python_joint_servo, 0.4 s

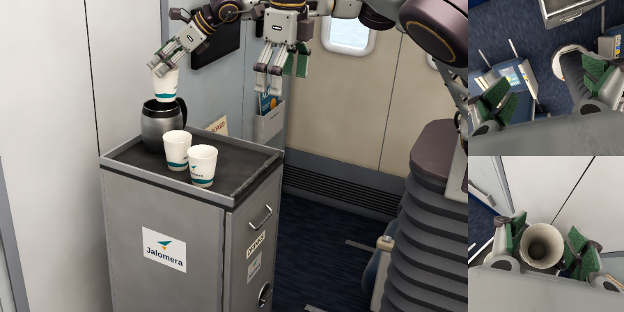R joints 103 3 -107 46 -88 44 -153, 865 62 1256, 67 28 -69, 38 -92 0, 73. L joints -12 131 34 116 133 -87 42, 435 263 1347, 0 0 -100, 0 -100 0, 112. Torso joints 469. Camera 49 1181 1710, 41 -78 -47, -88 -48 3
right.servo_j([1.803, 0.047, -1.861, 0.800, -1.540, 0.775, -2.679])
right.gripper.move(0.073)
left.servo_j([-0.207, 2.286, 0.600, 2.022, 2.326, -1.514, 0.727])
left.gripper.move(0.112)
torso.move(0.469)

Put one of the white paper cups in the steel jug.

right.servo_j([1.774, 0.002, -1.846, 0.704, -1.527, 0.772, -2.735])
left.servo_j([-0.206, 2.284, 0.600, 2.022, 2.326, -1.514, 0.726])
